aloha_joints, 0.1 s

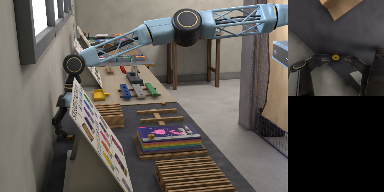R joints -5 90 42 26 -37 64 -139, 995 276 11, 7 18 -98, -94 35 0, 27, tips 0 -26 158, 30 122 159, 0 24 160, -30 125 157. Torso joints 588. Camera 561 1594 526, 11 -96 -26, -99 -10 -2
[-0.095, 1.564, 0.739, 0.455, -0.640, 1.114, -2.429, 0.18, 0.000, -0.026, 0.158, 0.030, 0.122, 0.159, 0.000, 0.024, 0.160, -0.030, 0.125, 0.157, 0.588]

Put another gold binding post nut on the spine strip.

[-0.110, 1.586, 0.742, 0.409, -0.636, 1.135, -2.448, 0.17, 0.000, -0.026, 0.158, 0.030, 0.126, 0.156, 0.000, 0.024, 0.160, -0.030, 0.125, 0.157, 0.588]
